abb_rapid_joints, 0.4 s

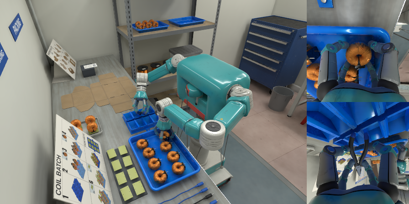R joints 48 38 -28 123 -120 81 152, 464 -80 890, 38 60 -71, -24 80 55, 41, tips 0 -32 122, 38 0 122, 0 22 121, -19 0 121. L joints 86 44 -75 112 -91 87 -51, 403 106 824, 0 0 -100, -73 -69 0, 61, tips 0 40 123, 36 0 123, 0 -35 123, -37 0 123. Torso joints 325. Base. Camera 795 757 1604, -37 -73 -58, -88 47 -2
T_ROB_R: MoveAbsJ [48.0,37.9,-28.3,123.0,-119.6,81.0,151.6], vmax, fine, tool0;
T_ROB_R: g_MoveTo 40.7;
T_ROB_R: Set_thumb [0.0,-32.3,121.6];
T_ROB_R: Set_index [38.3,0.0,122.5];
T_ROB_R: Set_middle [0.0,21.8,120.7];
T_ROB_R: Set_ring [-18.9,0.0,120.8];
T_ROB_L: MoveAbsJ [86.3,43.7,-74.6,111.7,-91.0,86.7,-51.3], vmax, fine, tool0;
T_ROB_L: g_MoveTo 61.0;
T_ROB_L: Set_thumb [0.0,39.8,123.1];
T_ROB_L: Set_index [35.6,0.0,123.3];
T_ROB_L: Set_middle [0.0,-34.6,123.2];
T_ROB_L: Set_ring [-37.4,0.0,123.2];
Set_torso [324.6];
Set_base [0.0,0.0,0.0];

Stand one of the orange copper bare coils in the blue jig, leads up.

T_ROB_R: MoveAbsJ [48.0,37.9,-28.3,123.1,-119.6,81.0,151.7], vmax, fine, tool0;
T_ROB_R: g_MoveTo 25.9;
T_ROB_R: Set_thumb [-1.0,-21.8,117.9];
T_ROB_R: Set_index [16.3,14.0,116.4];
T_ROB_R: Set_middle [-10.0,-9.2,100.7];
T_ROB_R: Set_ring [18.0,5.0,87.8];
T_ROB_L: MoveAbsJ [87.0,43.9,-74.0,111.8,-90.1,87.3,-51.3], vmax, fine, tool0;
T_ROB_L: g_MoveTo 40.7;
T_ROB_L: Set_thumb [0.0,18.4,116.8];
T_ROB_L: Set_index [7.8,0.0,113.1];
T_ROB_L: Set_middle [0.0,-7.2,112.7];
T_ROB_L: Set_ring [-8.2,0.0,113.0];
Set_base [-0.2,0.0,0.0];
